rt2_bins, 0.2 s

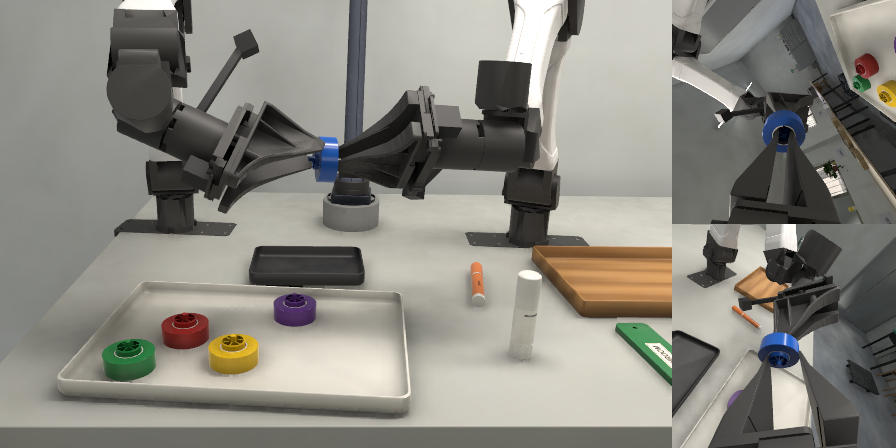R 383 -37 1008, -6 91 -41, 69 33 64, 37. L 372 -2 996, 22 -97 6, 71 11 -69, 14. Camera 1082 34 1152, -95 -5 -31, -6 100 2

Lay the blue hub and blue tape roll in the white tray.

0 128 128 128 128 128 128 133 128 128 128 128 128 128 189
